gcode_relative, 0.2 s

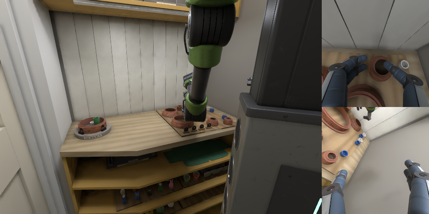R 532 12 1048, 86 38 -35, 42 -12 90, 126, tips 0 -75 146, 12 74 147, -12 74 147. L 729 385 935, 55 38 -75, 62 -78 6, 38, tips 0 28 145, 12 -27 147, -12 -27 147. Base. Camera -436 171 1239, 88 35 -32, 37 -93 0

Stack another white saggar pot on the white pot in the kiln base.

T2 G91 G1 X40.7 Y-34.0 Z-9.1 A-10.3 B4.2 C2.6 S37.7
